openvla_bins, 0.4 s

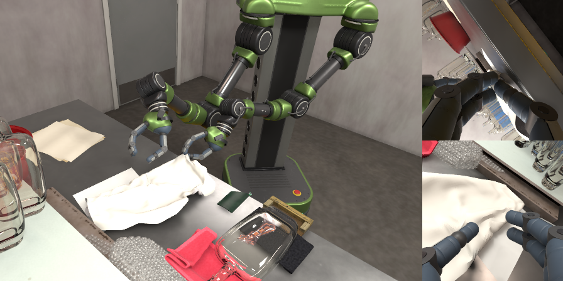R -204 41 907, -31 84 -45, -87 -45 -22, 32, tips 0 -25 145, 12 24 147, -12 24 147. L -85 40 1050, -86 41 -31, 41 91 7, 0, tips 0 9 148, 12 -2 147, -12 -2 147. Camera 1403, 7 -83 -55

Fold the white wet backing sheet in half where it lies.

123 129 127 127 129 125 62 128 130 128 128 126 128 128 126 128 128 128 128 128 128 128 0 128 128 128 128 128 128 128 128 128
